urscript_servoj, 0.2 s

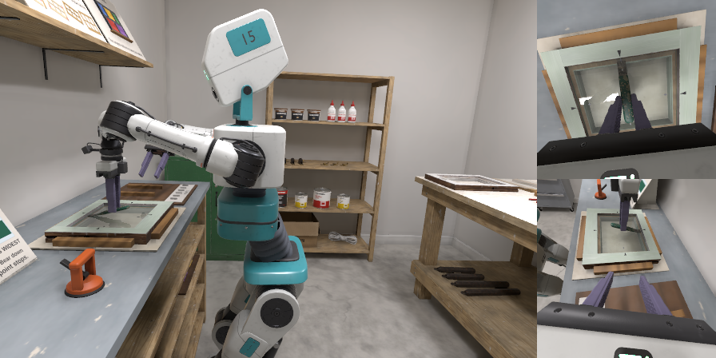R joints 82 76 -74 93 -52 76 -63, 475 -296 128, 16 68 -71, 97 -22 0, 60. L joints 109 2 -110 70 -65 80 64, 499 -22 66, 0 1 -100, 3 -100 -1, 22. Torso joints 330. Base. Camera -1 1031 412, -2 -98 -21, -100 1 4
servoj([1.4365, 1.3238, -1.2903, 1.6152, -0.9154, 1.3351, -1.0920]) # right
rq_move(135) # right
servoj([1.9080, 0.0266, -1.9246, 1.2156, -1.1345, 1.3903, 1.1225]) # left
rq_move(211) # left
set_torso([0.330])
set_base([0.000, 0.000, 0.0000])

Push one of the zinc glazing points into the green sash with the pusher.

servoj([1.4355, 1.3180, -1.2915, 1.6072, -0.9161, 1.3363, -1.0942]) # right
servoj([1.9003, 0.0237, -1.9283, 1.1907, -1.1501, 1.3782, 1.1050]) # left
rq_move(255) # left
set_base([0.000, 0.000, -0.0002])
